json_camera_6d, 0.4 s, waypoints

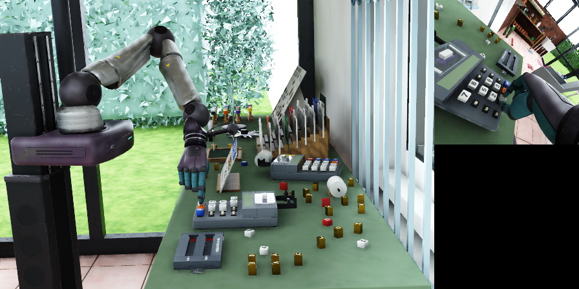R -41 138 1509, 4 99 12, -7 12 -99, 3, tips 16 36 122, 16 64 125, 7 44 68, -10 42 61, -21 40 55. Base. Camera 501, -5 -98 -21
{"arm": {"position": [-0.041, 0.138, 1.509], "rotation": [0.997, -0.036, -0.072, -0.068, 0.118, -0.991], "gripper": 0.003, "thumb": [0.016, 0.036, 0.122], "index": [0.016, 0.064, 0.125], "middle": [0.007, 0.044, 0.068], "ring": [-0.010, 0.042, 0.061], "little": [-0.021, 0.040, 0.055]}, "base": [0.000, 0.000, 0.000]}

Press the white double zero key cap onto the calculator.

{"arm": {"position": [-0.042, 0.131, 1.506], "rotation": [0.997, -0.042, -0.072, -0.062, 0.206, -0.977], "gripper": 0.007, "thumb": [0.016, 0.030, 0.124], "index": [0.015, 0.064, 0.125], "middle": [0.007, 0.043, 0.071], "ring": [-0.010, 0.042, 0.063], "little": [-0.021, 0.040, 0.057]}, "base": [0.000, 0.000, 0.000]}
